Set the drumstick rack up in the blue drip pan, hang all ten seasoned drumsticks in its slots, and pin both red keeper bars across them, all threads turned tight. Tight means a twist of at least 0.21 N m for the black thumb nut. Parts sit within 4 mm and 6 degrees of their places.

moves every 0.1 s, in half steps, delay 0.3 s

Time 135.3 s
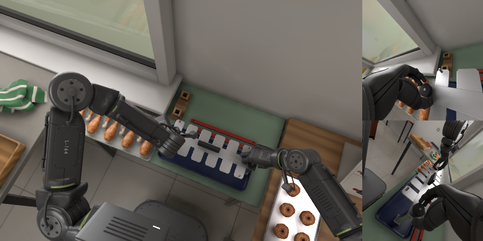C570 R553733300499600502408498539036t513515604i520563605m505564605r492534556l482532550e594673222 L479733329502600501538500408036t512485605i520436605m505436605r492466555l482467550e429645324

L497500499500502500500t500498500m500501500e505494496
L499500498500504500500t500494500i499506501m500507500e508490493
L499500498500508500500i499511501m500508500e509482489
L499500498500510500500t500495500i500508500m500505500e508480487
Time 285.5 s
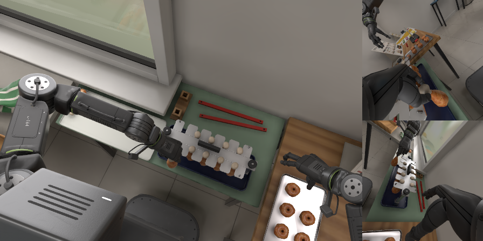C570 R577706286499600500439500579081t513489603i520588605m505590605r491534555l482533550e578651198 L484733304500600500408500538009t513475604i513445605m505463554r492464549l482465544e394673335

hold
L498498501
L502498512
L506500525
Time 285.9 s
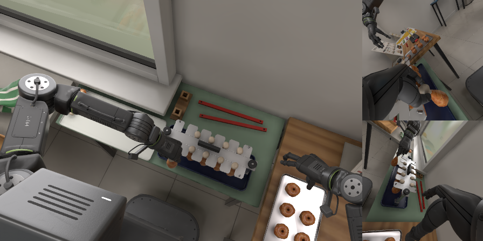C570 R577706286500600500439500579081t513489603i520588605m505590605r491534555l482533550e578651198 L484733304500600500408500538009t513475604i513445605m505463554r492464549l482465544e393673335

L513500538
L515500544
L517498545
L516500543
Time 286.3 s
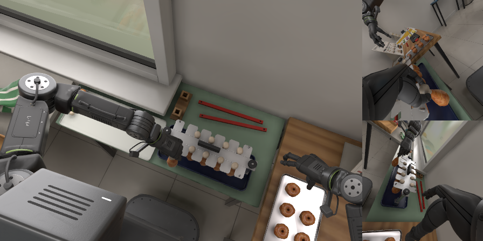C570 R577706286500600500439500579081t513489603i520588605m505590605r491534555l482533550e578651198 L485733307500600500408500538009t513475604i513445605m505463554r492464549l482465544e394673335

L513502538t499494499i501508498r500500499
L511504532
L507502521
hold
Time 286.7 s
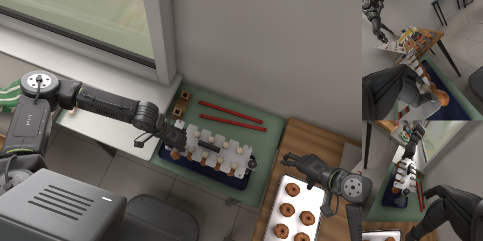C570 R577706286500600500439500579081t513489603i520588605m505590605r491534555l482533550e578651198 L488733314500600500408500538009t513475604i513445605m505463554r492464549l482465544e396671336

hold
hold
hold
hold
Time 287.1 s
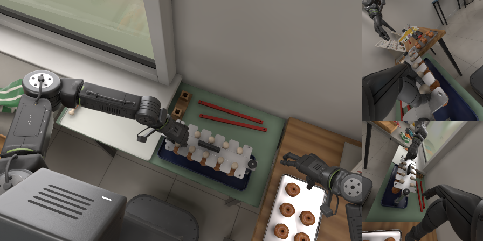C570 R577706286500600500439500579081t513489603i520588605m505590605r491534555l482533550e578651198 L490733318500600500408500538009t512476604i513445605m505463554r492464548l482465544e397671337

hold
L496500499
hold
hold
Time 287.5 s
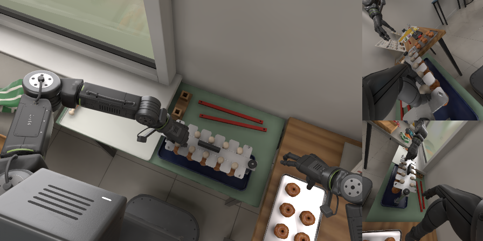C570 R577706286500600500439500579081t513489603i520588605m505590605r491534555l482533550e578651198 L490733318500600500408500538009t512476604i513446605m505463554r492464548l482465544e397671337

hold
hold
hold
Lt500496499i500504499
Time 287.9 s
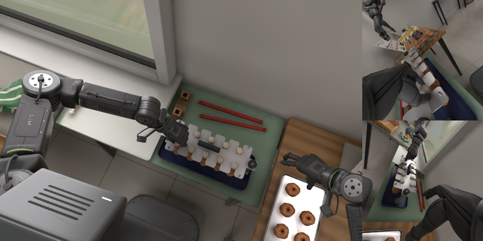C570 R577706286500600500439500579081t513489603i520588605m505590605r491534555l482533550e578651198 L489733318500600500408500538009t512476604i513445605m505463554r492464548l482465544e397671337

Lt500499500i500501500
Lt500501500i500499500
Lt500502500i500499500
Lt500502500i500498500
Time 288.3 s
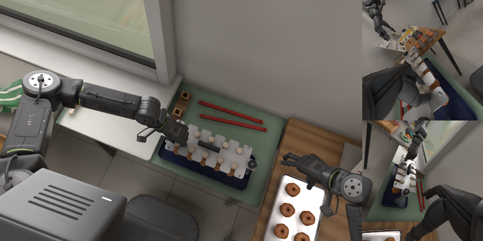C570 R577706286500600500439500579081t513489603i520588605m505590605r491534555l482533550e578651198 L489733318500600500408500538009t512476604i513445605m505463554r492464548l482465544e397671337

Lt500503500i500497500
Lt500504500i500496500
hold
Lt500503500
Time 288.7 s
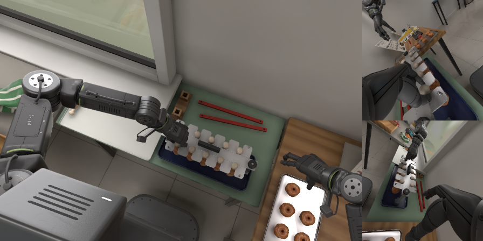C570 R577706286500600500439500579081t513489603i520588605m505590605r491534555l482533550e578651198 L489733318500600500408500538012t512477604i513444605m505463554r492464548l482465544e397671337

hold
L497490499t500502500
L496460499
L482436504m500500502r500500501l500500501
L445438518502502506500m500501504r500500503e454454503
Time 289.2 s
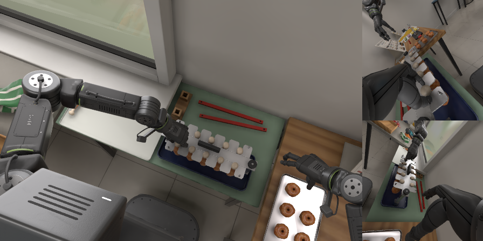C570 R577706286500600500439500579081t513489603i520588605m505590605r491534555l482533550e578651198 L489733318500600500408500538017t512481604i513440605m505463554r492464548l482465544e397671337

L409458530503502509500m500501506r500501503l501502503e426454493
L380480540504502513500l500501503
L369496544505502515500m500500503r500502503
L364510548504502513500m500500502r500502503l500500501
